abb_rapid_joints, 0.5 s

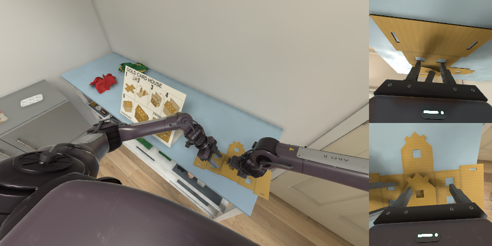R joints 86 29 -120 106 -55 -31 -15, 454 -100 825, 34 0 -94, -2 -100 0, 98. L joints 39 35 -62 87 -55 -3 29, 449 3 817, 0 -68 -74, 100 -1 0, 50. Torso joints 767. Base. Camera 122 33 1471, 56 26 -78, 42 -91 0
T_ROB_R: MoveAbsJ [85.7,28.5,-119.5,106.0,-54.6,-31.3,-15.5], vmax, fine, tool0;
T_ROB_R: g_MoveTo 97.6;
T_ROB_L: MoveAbsJ [39.3,35.1,-62.4,87.2,-55.5,-2.9,28.6], vmax, fine, tool0;
T_ROB_L: g_MoveTo 50.1;
Set_torso [766.5];
Set_base [0.0,0.0,0.0];

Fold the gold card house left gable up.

T_ROB_R: MoveAbsJ [90.3,30.5,-115.5,119.8,-66.9,-32.2,-1.9], vmax, fine, tool0;
T_ROB_L: MoveAbsJ [39.1,34.8,-62.8,86.9,-55.2,-3.5,28.5], vmax, fine, tool0;
Set_base [0.1,0.0,0.0];
